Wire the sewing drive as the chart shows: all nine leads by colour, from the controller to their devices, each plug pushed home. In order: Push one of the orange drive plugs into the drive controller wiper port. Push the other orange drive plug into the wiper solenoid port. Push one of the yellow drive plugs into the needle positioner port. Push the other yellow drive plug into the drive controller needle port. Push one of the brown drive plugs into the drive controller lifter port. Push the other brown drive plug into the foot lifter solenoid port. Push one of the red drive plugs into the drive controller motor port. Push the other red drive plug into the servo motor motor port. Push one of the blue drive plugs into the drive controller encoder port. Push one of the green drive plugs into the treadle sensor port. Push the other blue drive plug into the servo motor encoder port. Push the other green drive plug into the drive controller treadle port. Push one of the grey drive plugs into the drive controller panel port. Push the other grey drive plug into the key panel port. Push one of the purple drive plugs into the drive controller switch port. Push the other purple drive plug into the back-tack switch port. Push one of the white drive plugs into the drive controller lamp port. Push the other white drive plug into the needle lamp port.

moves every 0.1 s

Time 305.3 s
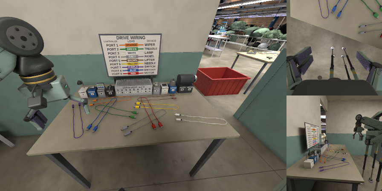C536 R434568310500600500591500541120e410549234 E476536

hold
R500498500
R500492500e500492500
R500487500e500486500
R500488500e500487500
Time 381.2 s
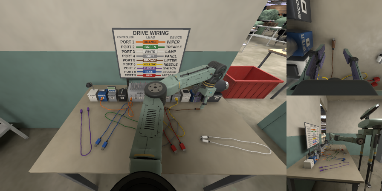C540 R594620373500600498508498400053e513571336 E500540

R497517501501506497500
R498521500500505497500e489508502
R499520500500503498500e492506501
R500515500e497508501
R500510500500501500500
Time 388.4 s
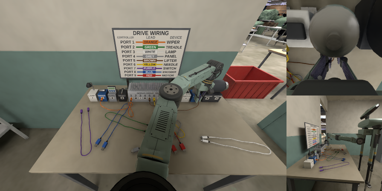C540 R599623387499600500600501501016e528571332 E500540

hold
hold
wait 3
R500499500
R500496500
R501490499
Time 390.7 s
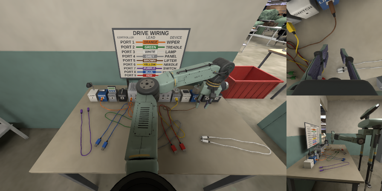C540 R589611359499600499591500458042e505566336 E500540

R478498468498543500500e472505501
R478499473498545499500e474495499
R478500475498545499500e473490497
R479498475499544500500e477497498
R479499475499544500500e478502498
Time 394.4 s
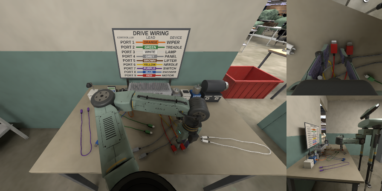C540 R549630310500600495404499472033e460576328 E500540

R500500500499500500467
hold
R500500500500500500500
hold
hold
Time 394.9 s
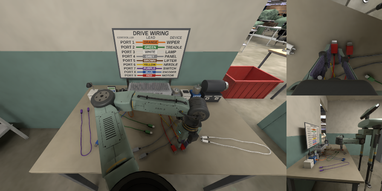C540 R549630310500600495404499472019e460576328 E500540

hold
hold
hold
hold
hold
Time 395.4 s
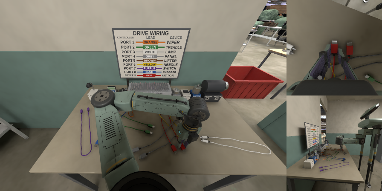C540 R549630310500600495404499472018e460576328 E500540

R500492501501500500500
R500481503503499500500
R499470508503495501500e501477498
R499463515502489501500
R499466524501478501500
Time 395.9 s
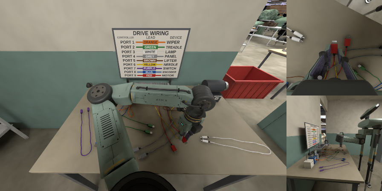C540 R549616315500600499408499461018e460568327 E500540

R498476530500468500500
R498486532500461500500e493482493
R498494531500459500500e495485494
R498500528500460500500e497488495
R498501528500459500500
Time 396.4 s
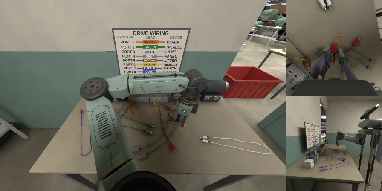C540 R548611331501600498457498410018e458560324 E500540

R498501528501459499500
R499501528501459499500e499491497
R498502529501458500500e501488497
R499501529501459500500e504490499
R499501528501460499500e503492499
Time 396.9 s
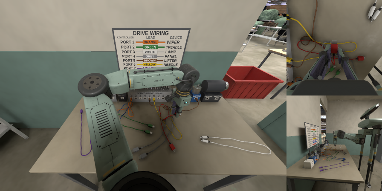C540 R547612347502600500532499405018e458555323 E500540

R498501528501459499500e504491499
R498501528501459500500e506491500
R498501528501459500500e508492501
R498501528501459500500e507504505
R498502529501459500500e507510507
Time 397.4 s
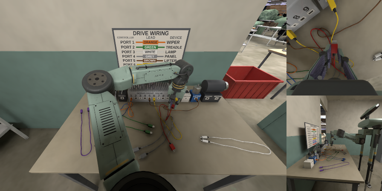C540 R546613362501600502589500455018e462552324 E500540

R498505532501460500500e510504506
R499509534502463500500
R499515533502475500500
R500521529501488500500
R500519522
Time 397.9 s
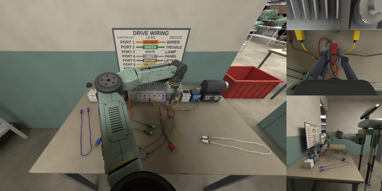C540 R545620379500600503600500500018e468557328 E500540

R500512514
R500506508
R500503504
hold
R500500500
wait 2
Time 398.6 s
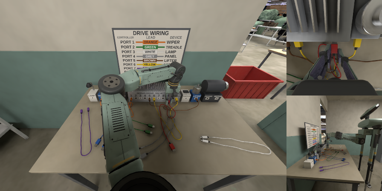C540 R545623382500600504600500499018e470559329 E500540

hold
R500499501500499500500
R501498503500498500500
R501498504500497500500
R500499505
R499500506
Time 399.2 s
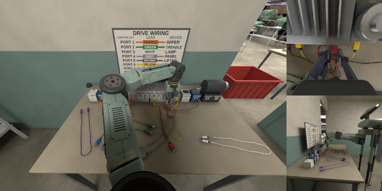C540 R545622384500600504600500502018e471559330 E500540

R500500506e503497500
R500500505
R500499505
R500500507501500500500
R500501508
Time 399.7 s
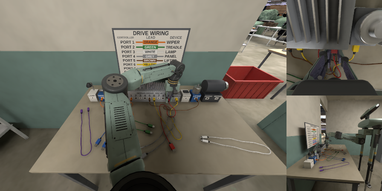C540 R546622386500600503600500502018e473559331 E500540

R500501510
R500501512
R500501513
R500501515
R500500514
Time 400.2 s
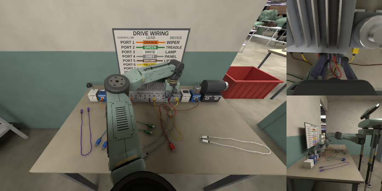C539 R546622388500600501600500502018e475560332 E500540

R500501501500500500500
hold
hold
hold
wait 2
R500501500
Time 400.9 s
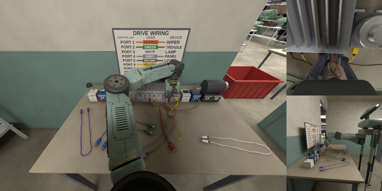C540 R546622387500600501600500502018e474560331 E500540

R500501499
hold
hold
R500501499499500500510
R500501499499500500507
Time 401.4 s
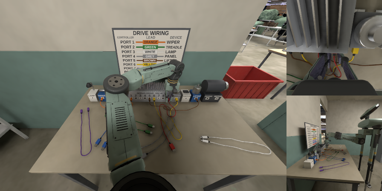C540 R546622387500600502600500502018e474560331 E500540

hold
hold
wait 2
R500499501
R500496501
R500490499
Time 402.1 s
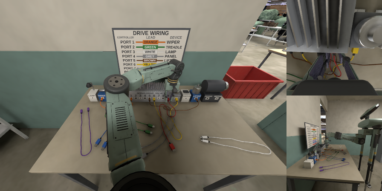C540 R546621387500600501600500502025e474560331 E500540

R500484497
R500479493e499486496
R500476486
R500477475
R500482463
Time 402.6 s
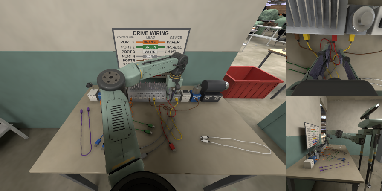C540 R546610378500600501600500502025e471554328 E500540

R499487459e482485488
R500490461
R500493474
R500498487
hold
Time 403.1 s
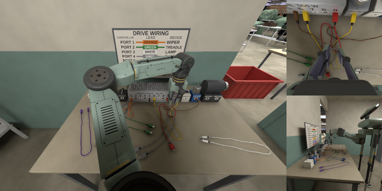C540 R545606364500600502600500503025e465549324 E500540

hold
hold
B499499500
B499495500
B498490500
B498484500
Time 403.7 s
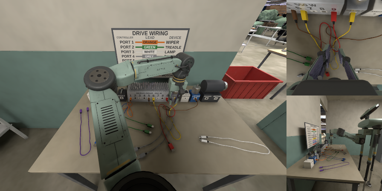C540 R546606364500600501600500502025e465549324 E500540

B497479500
B496474500
B495470500
B494466500
B494463500
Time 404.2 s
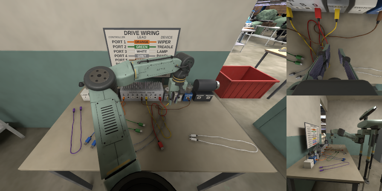C540 R546606364500600501600500502025e465549324 E500540

B494460501
B494459501
B493457500
B493457500
B493457500
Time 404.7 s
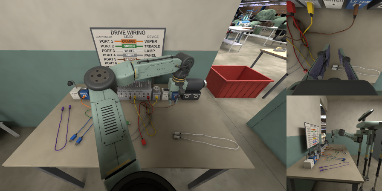C540 R545606364500600501600500502025e465549324 E500540

B493459500
B493460500
B494464500
B495466500
B495469501
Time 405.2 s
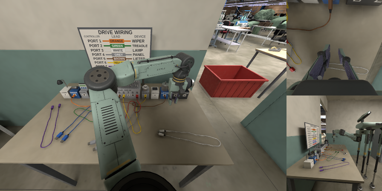C540 R545606364500600501600500502025e466549324 E500540

B496473501
R500499500 B496478500
B497484500
B498489500
B499494500
